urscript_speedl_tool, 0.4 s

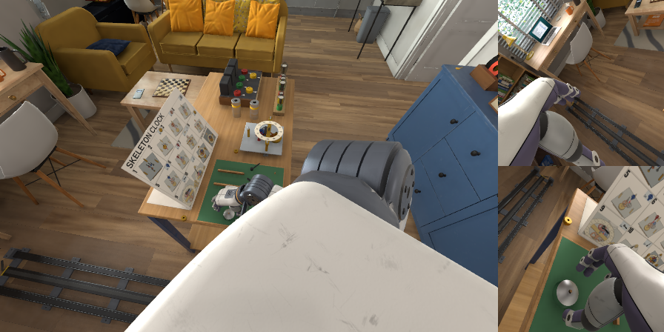R -76 681 276, 0 100 0, -95 0 32, 60, tips 15 9 124, 23 84 125, 6 84 125, -10 40 66, -21 39 59. L -477 245 113, 0 100 0, 78 0 -62, 96, tips 15 12 123, 21 -106 124, 4 -106 125, -13 -107 122, -28 -104 102. Base. Head -52 55. Camera 737, 0 82 57, 100 0 0

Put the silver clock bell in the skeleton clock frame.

speedl(in_tool([0.001, 0.001, 0.065, 0.00, 0.00, 0.00]), a=5) # right
rq_move(96) # right
set_thumb([0.000, 0.000, 0.000]) # right
set_index([0.000, 0.000, 0.000]) # right
set_middle([0.000, 0.000, 0.000]) # right
set_ring([0.000, 0.000, 0.000]) # right
set_little([0.000, 0.000, 0.000]) # right
speedl(in_tool([0.000, 0.000, 0.000, 0.00, 0.00, 0.00]), a=5) # left
rq_move(0) # left
set_thumb([0.000, 0.000, 0.000]) # left
set_index([0.000, 0.000, 0.000]) # left
set_middle([0.000, 0.000, 0.000]) # left
set_ring([0.000, 0.000, 0.000]) # left
set_little([0.000, 0.000, 0.000]) # left
set_base([0.000, 0.000, 0.000])
set_head([0.00, 0.00])
